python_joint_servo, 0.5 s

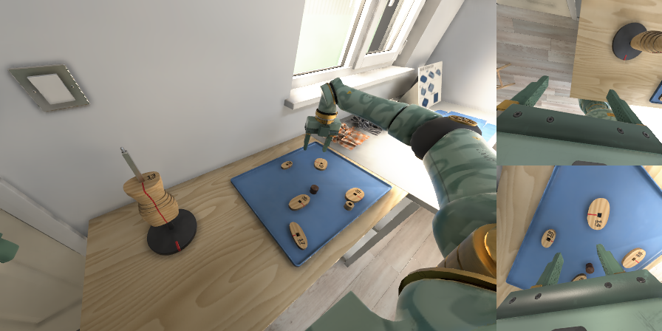R joints 93 66 -78 69 -131 111 3, 546 -530 129, -1 1 -100, -60 -80 0, 64. L joints 139 59 -101 122 156 -120 103, 414 256 298, 0 0 -100, 0 -100 0, 110. Torso joints 219. Base. Head -28 42. Camera 194 -39 519, 66 -35 -67, -47 -88 0
right.servo_j([1.631, 1.147, -1.362, 1.198, -2.281, 1.942, 0.060])
right.gripper.move(0.064)
left.servo_j([2.422, 1.035, -1.762, 2.124, 2.727, -2.096, 1.803])
left.gripper.move(0.110)
torso.move(0.219)
base.move(0.000, 0.000, 0.000)
head.move(-0.490, 0.731)

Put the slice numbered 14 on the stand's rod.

right.servo_j([1.499, 1.059, -1.306, 0.806, -2.215, 1.758, 0.152])
